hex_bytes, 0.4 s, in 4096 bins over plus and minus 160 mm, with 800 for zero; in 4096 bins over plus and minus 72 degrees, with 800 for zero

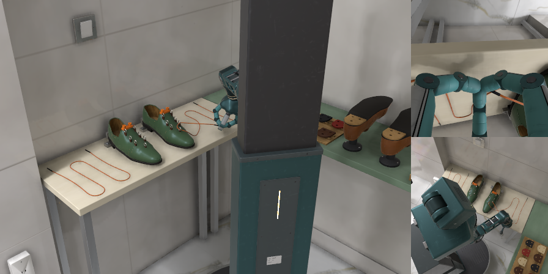R 51 909 1686, -40 91 11, -88 -35 -31, 0, tips 0 -7 136, 8 5 137, -7 4 137. Base. Camera 934, -1 49 87, 100 1 0

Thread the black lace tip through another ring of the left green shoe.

9959108A793691682CFFF800800800800800800800800800800800800
